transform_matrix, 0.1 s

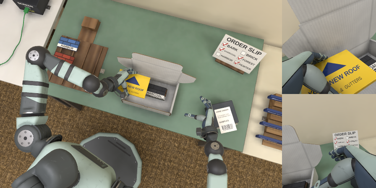R 528 -234 201, 15 84 -53, 98 -18 -1, 81, tips 13 -10 103, 18 89 104, 3 90 105, -11 90 102. L 485 61 118, 15 -48 -87, -95 -30 0, 81, tips 13 19 99, 18 -95 102, 3 -94 103, -11 -96 98. Base. Camera 258 -157 1190, 19 14 -97, 56 -83 -1
right matrix: 0.103 0.984 0.147 0.528 0.516 -0.179 0.838 -0.234 0.850 -0.011 -0.526 0.201; gripper: 0.081; thumb: 0.013 -0.010 0.103; index: 0.018 0.089 0.104; middle: 0.003 0.090 0.105; ring: -0.011 0.090 0.102
left matrix: 0.260 -0.954 0.150 0.485 -0.826 -0.300 -0.477 0.061 0.500 0.000 -0.866 0.118; gripper: 0.081; thumb: 0.013 0.019 0.099; index: 0.018 -0.095 0.102; middle: 0.003 -0.094 0.103; ring: -0.011 -0.096 0.098
base: 0.000 0.000 0.000

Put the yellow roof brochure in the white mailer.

right matrix: 0.102 0.984 0.147 0.528 0.516 -0.179 0.838 -0.234 0.851 -0.010 -0.526 0.201
left matrix: 0.259 -0.954 0.151 0.501 -0.826 -0.300 -0.478 0.010 0.501 -0.001 -0.865 0.116; thumb: 0.012 0.007 0.103; index: 0.018 -0.085 0.105; middle: 0.004 -0.088 0.105; ring: -0.011 -0.093 0.099
